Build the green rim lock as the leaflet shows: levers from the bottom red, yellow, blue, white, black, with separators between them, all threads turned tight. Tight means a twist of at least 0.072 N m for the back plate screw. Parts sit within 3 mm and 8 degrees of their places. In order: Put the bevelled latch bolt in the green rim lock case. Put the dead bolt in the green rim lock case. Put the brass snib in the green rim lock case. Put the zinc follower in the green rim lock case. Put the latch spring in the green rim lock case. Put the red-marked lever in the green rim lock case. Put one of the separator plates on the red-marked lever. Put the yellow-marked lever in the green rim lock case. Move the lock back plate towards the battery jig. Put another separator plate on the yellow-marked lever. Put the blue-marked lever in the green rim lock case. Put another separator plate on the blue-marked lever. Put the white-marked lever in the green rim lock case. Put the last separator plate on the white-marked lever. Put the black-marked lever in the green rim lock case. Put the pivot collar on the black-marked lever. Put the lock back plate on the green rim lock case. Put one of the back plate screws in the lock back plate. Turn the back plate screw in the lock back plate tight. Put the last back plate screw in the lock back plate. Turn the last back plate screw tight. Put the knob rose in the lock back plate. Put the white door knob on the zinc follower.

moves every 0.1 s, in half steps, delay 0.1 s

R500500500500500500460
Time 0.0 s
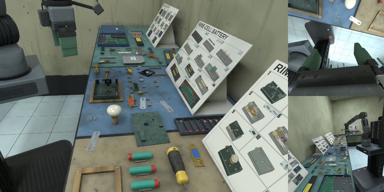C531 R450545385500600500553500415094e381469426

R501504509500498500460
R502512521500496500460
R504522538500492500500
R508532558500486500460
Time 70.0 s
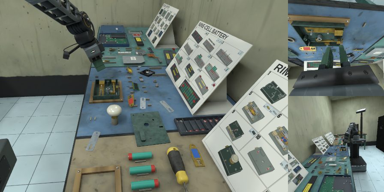C531 R459583447531594514459500591020e422499366

B542500497
B548500496
B554500495
B558500495
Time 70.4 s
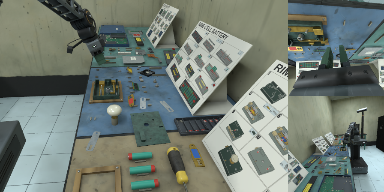C531 R456583465531594514460500592020e419499383

B562500495
B566500495
B569500494
B569499494
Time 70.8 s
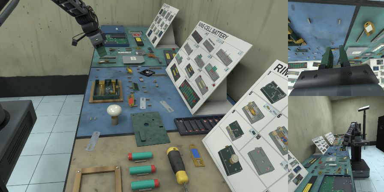C531 R453584492532594513461500592020e414499410

B570499494
B568500496
B566500497
B562500495
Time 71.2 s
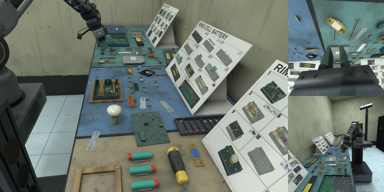C531 R450584522532594513463500593020e410499440

B558499494
B553500495
B548500498
B542500498
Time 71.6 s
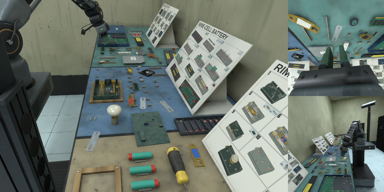C531 R448583545532594512464500593020e407499465

B535500497
B527500498
B519500498
B511500499
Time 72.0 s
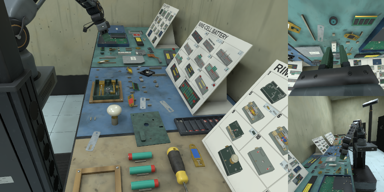C531 R447584559532594512465500594020e405499481

hold
hold
hold
hold
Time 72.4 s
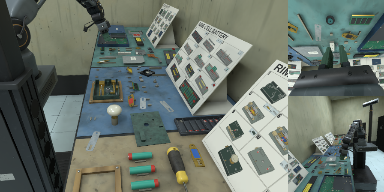C531 R447583561532594512465500594020e405499484

R511508505
R524516510
R542530520500498500500
R556542525
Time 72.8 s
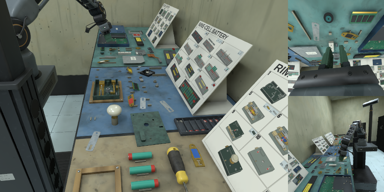C531 R450586563532594512465500594020e406501485

R555550523500498500500
R545552520
R528542513
R513530505
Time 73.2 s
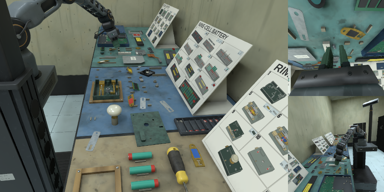C531 R461597568532594512463500593020e413515491

R504514502
hold
R500500500
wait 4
R514500503500502500500
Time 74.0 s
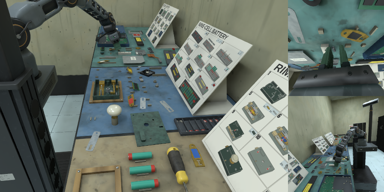C531 R462600568532594513463500593020e414518492

R528502505500506500500
R539504507500510500500
R544504511500514500500
R547504512500514500500
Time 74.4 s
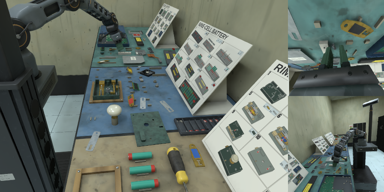C531 R467600569532594511467500595020e416524493

R543506510500512500500
R526512506
R511518502500502500500
R503520501
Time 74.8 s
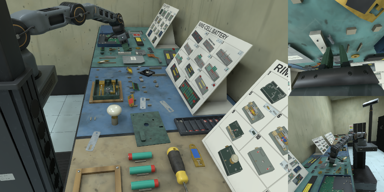C531 R476602571533594508476500597020e420539494

R500520500
hold
R500506500
hold
